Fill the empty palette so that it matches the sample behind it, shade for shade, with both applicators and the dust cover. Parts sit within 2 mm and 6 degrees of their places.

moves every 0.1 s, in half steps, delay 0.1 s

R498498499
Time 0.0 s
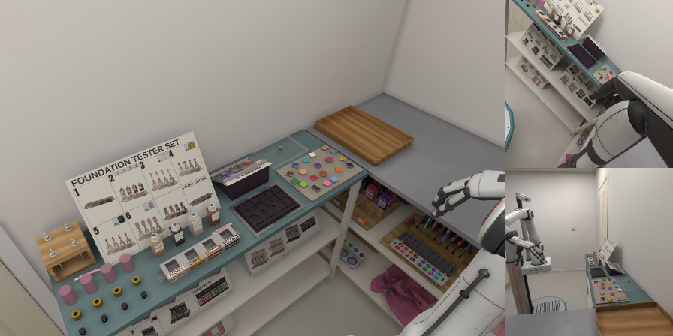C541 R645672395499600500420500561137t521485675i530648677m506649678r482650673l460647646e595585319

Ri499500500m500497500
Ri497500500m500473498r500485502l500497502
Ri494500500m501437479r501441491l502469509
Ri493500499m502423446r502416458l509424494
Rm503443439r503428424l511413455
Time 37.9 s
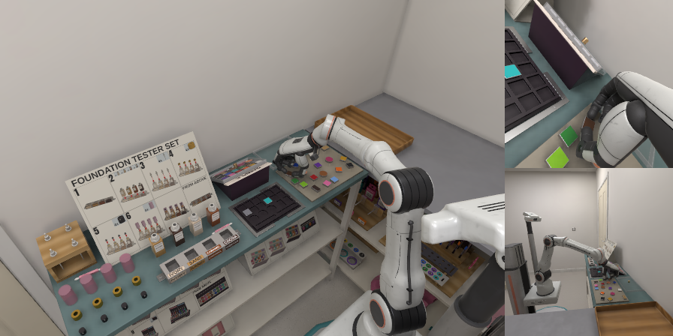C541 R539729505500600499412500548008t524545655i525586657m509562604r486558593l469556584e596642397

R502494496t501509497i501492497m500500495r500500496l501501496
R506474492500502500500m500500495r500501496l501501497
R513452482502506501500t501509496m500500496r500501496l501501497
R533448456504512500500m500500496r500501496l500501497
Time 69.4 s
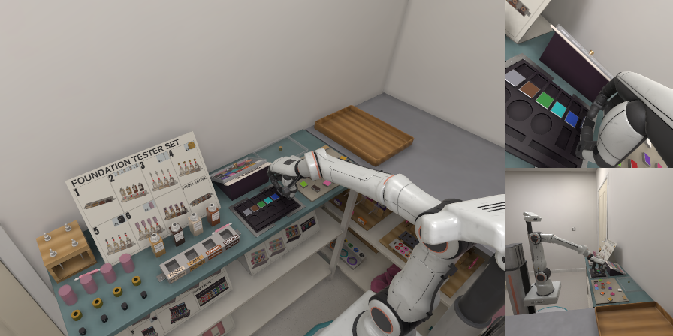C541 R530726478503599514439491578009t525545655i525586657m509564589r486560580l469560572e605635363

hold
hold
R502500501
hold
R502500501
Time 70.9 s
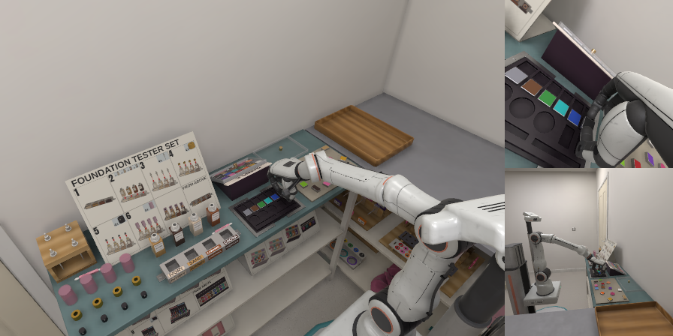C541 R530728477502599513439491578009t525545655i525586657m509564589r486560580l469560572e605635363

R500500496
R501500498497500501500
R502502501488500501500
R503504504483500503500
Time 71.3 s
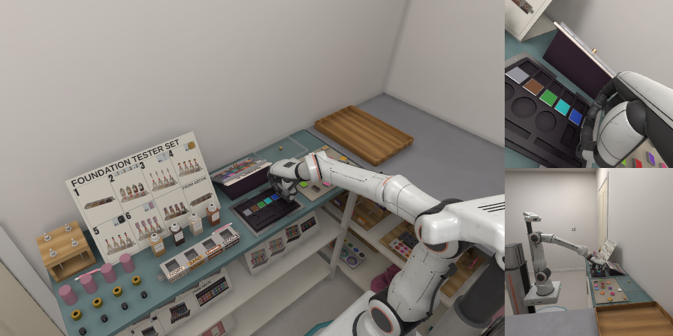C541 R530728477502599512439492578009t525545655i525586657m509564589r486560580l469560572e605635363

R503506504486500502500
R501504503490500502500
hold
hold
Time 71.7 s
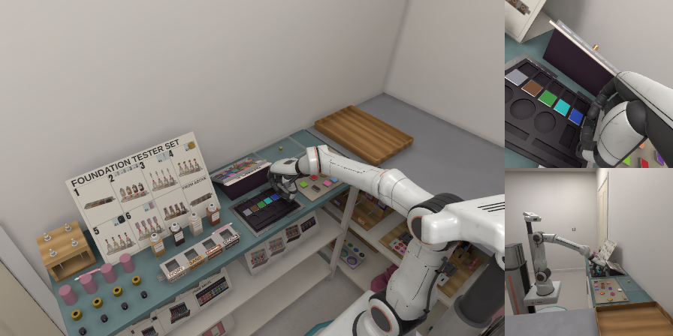C541 R530730477501600502438499579009t525545655i525586657m509564589r486560580l469560572e603635367

hold
Rt500504499i501496498
Rt500500499i500499500
R503496499t500499500i500501500
Rt500498500i500502500
Rt500497500i500503500
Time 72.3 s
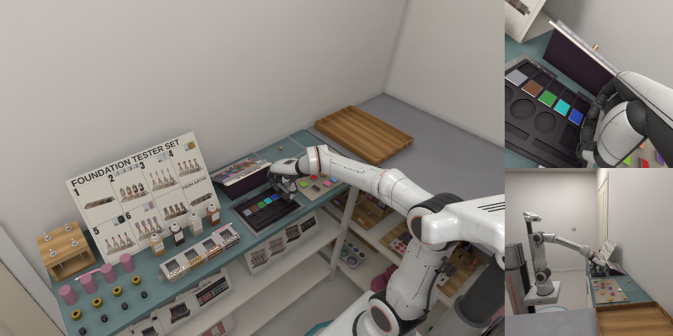C541 R530729477501600502438499579009t525545654i525586657m509564589r486560580l469560572e603635367

R500500500t500495500i499506500m500499503r500499502l500499502
Rt500495500i499506499m500498509r500499505l501497504
Rt500497500m500497510r500499505l501497508
Rm500498511r500498509l501499504
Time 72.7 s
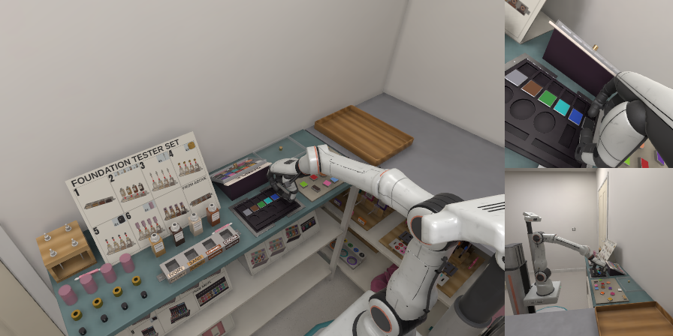C541 R530729477501600502438499579016t524540655i524592657m509563592r486559582l469558574e603635367

Rm500500508l501497505
R508486502r500499506l501498504
R519466507m499501503
R543456517r500500503l501500502
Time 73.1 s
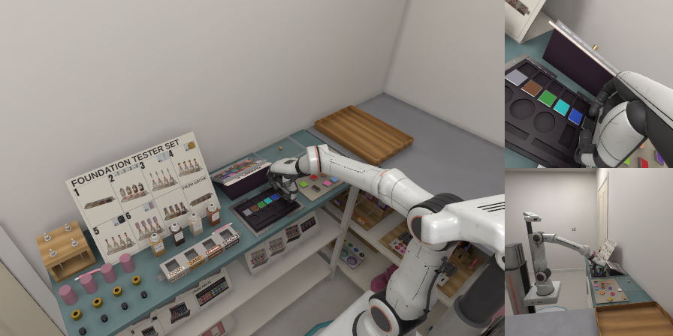C541 R531727478501600502438499579018t524539655i524594656m509562604r486557591l470555582e603635366

R573466529l500501502
R592476539498500499500
R599488544
R593498552498500499500
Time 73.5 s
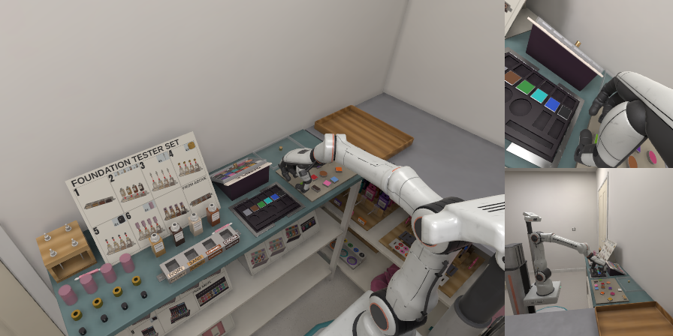C541 R544721483500600502438499579018t524539655i524594656m508562605r486557594l470555584e604635365

R579500566498500499500
R544504577496500498500
R492506585
R465516572498502499500
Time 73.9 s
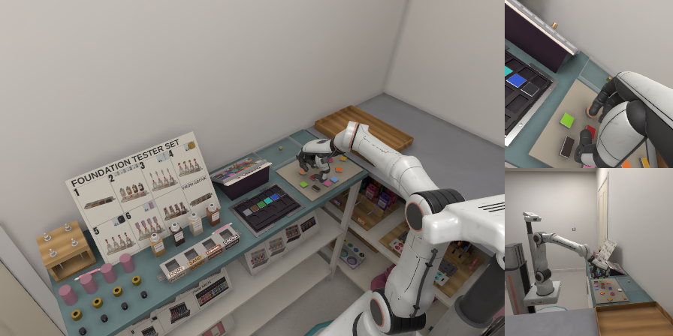C541 R560721497500600500438500578018t524539655i524594656m508562605r486557594l470555584e602636375

R466528546
R481528522
hold
hold
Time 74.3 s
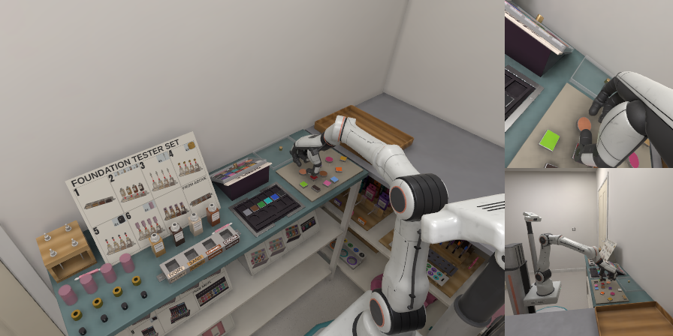C541 R554726509500600498439502579018t524539655i524594656m508562605r486557594l470555584e599639388

R499498497
hold
hold
hold
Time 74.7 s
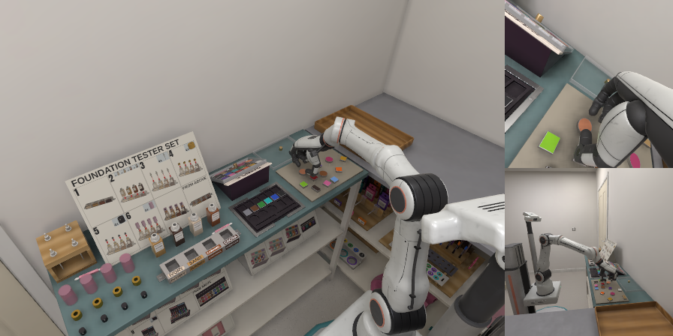C541 R554726509500600499439501579018t524539655i524594656m508562605r486557594l470555584e599639388

R499498497
hold
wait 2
R501504498
R501510498
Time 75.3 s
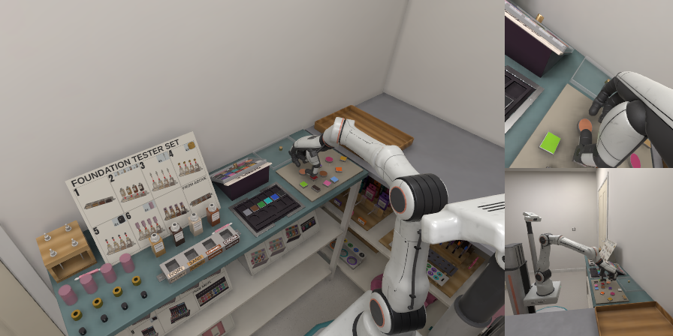C541 R553726508500600499439501579018t524539655i524594656m508562605r486557594l470555584e599638388

R501514498
R501514498
hold
hold
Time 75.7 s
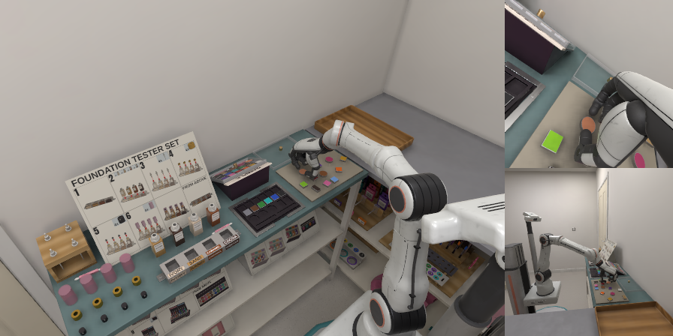C541 R553729508500600499439501579018t524539655i524594656m508562605r486557594l470555584e599639388

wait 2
Rt500503500i500497500
Rt500505500i501495500
hold
Ri501495500
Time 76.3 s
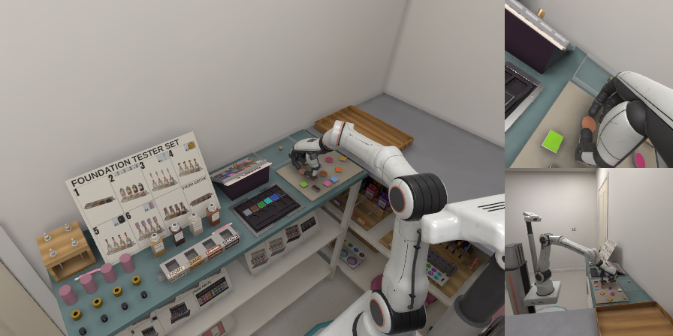C541 R553729508500600499439501579013t524542655i525591657m508562605r486557594l470555584e599639388

Rt500498499i500499499
Rt500501498i500496498m500500498r500501498l501500499
Rt500505498i500494497m501500495r500500496l501501496
Rt501506498i501493497r500500496
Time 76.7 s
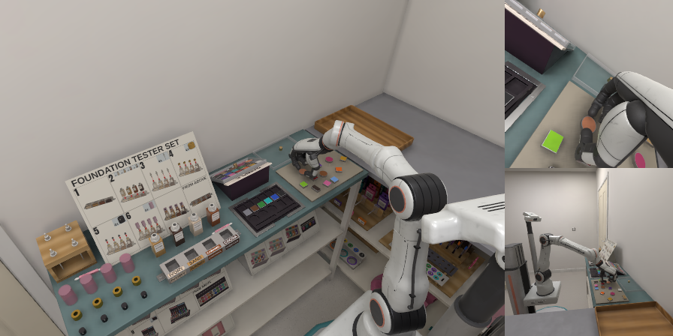C541 R553729508500600499439501579013t524541654i525590656m509562603r486557592l470556583e599639388

R501496498t500508498i501492497m500500495r500500496l501501496
R499476493t501508497m500500496r500500496l501501497
R495454482m500500496r500500496l501501497
R487450454505498498500m500500496r500501496l500501497
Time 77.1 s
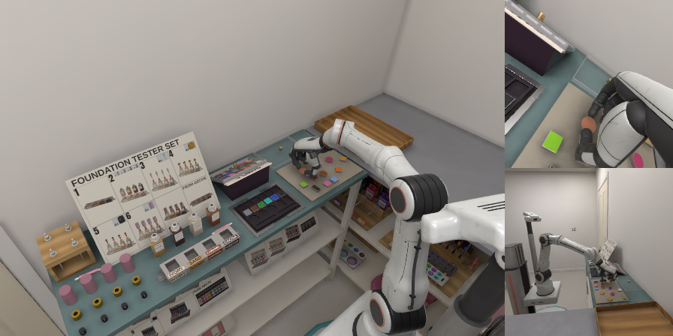C541 R553724507500600499439500579013t524541655i525590656m509562597r486557587l470557578e600638386

R479460425507500499500m500500496r499501496l500500497
R466476410507500499500m500500496r499501496l500501497
R460490409507500499500m500500496r499501496l500501497
R447498412505500498500
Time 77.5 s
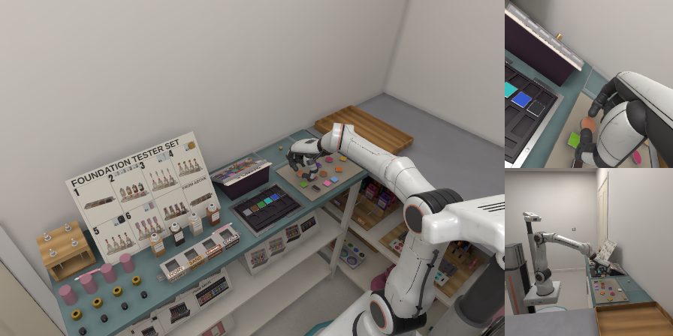C541 R548719492500600505439496579013t525541655i525590656m509562592r486558583l470558575e602635372

R438500416505500498500t500508497m500501497r500502498l500501498
R433500423503498499500
R430498425503498499500
R429498427m500501500r499502499
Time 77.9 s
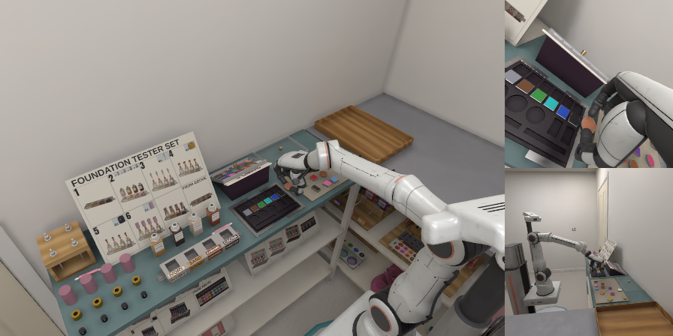C541 R534719474502600510439494579014t524541655i525590656m509563589r486560580l469559573e607635359

R428500429502500501500
R427504431502500501500
R424506432502498501500
R426514433502498501500
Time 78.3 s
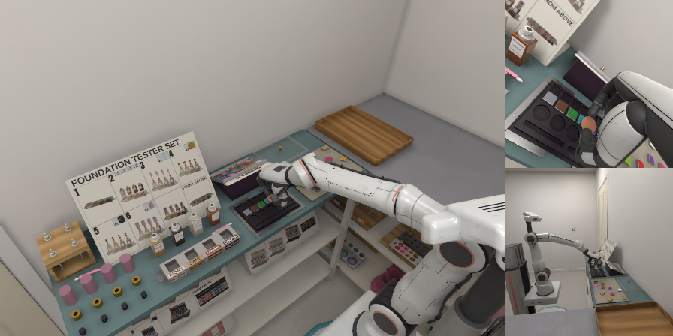C541 R517720457503599513439491578014t524541655i525590656m509564589r485561580l469560572e612636357

R432520438502500501500
R451528454
R473530473
R490520488
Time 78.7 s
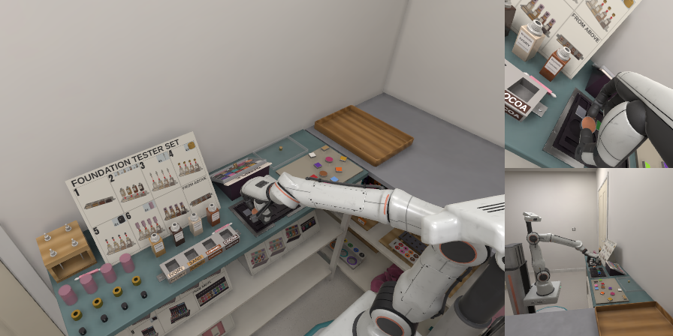C541 R506724447503599515439490578014t524541655i525590656m509564589r485561580l469560572e611635359

hold
hold
hold
hold
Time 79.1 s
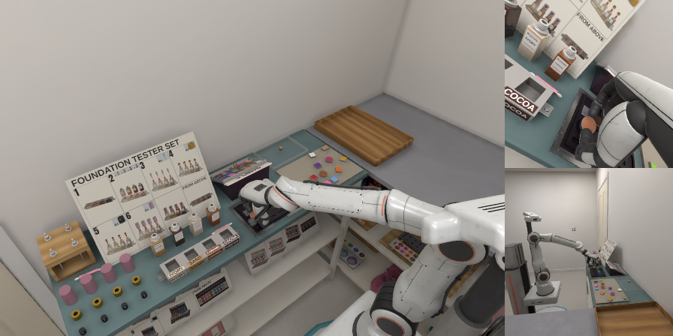C541 R505726447503599514439491578014t524541655i525590656m509564589r485561580l469560572e610635360

hold
hold
R504500502
hold
hold
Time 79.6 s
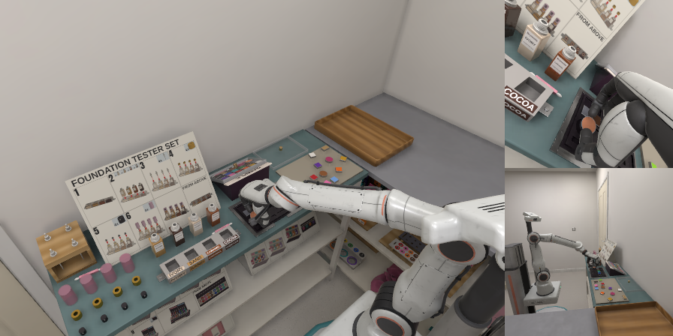C541 R506726447503599514439491578014t524541655i525590656m509564589r485561580l469560572e610635360

hold
R500500500
R500506500
R500508500
R503508499
R501506498
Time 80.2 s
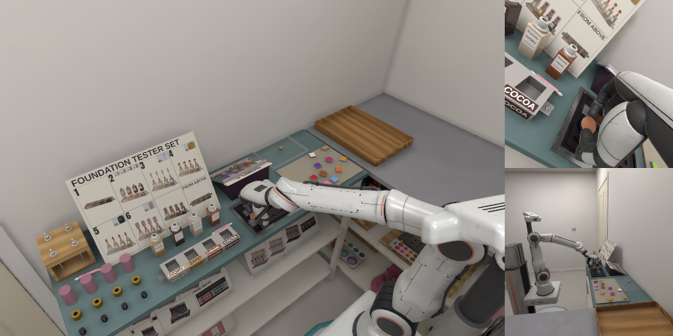C541 R505728447503599514439491578014t524541655i525590656m509564589r485561580l469560572e610635360

R501502498
R500500496
hold
R502500496497500501500
